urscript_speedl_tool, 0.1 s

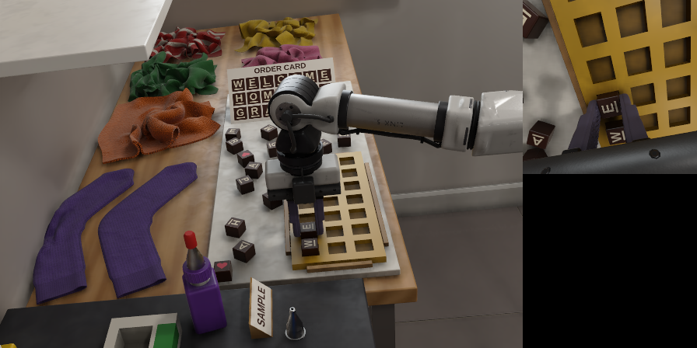R -3 632 818, 0 100 0, 100 0 -1, 25. Camera 671, -7 54 84, 99 12 0

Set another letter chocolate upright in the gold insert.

speedl(in_tool([0.000, 0.000, 0.000, 0.00, 0.00, 0.00]), a=5)
rq_move(182)
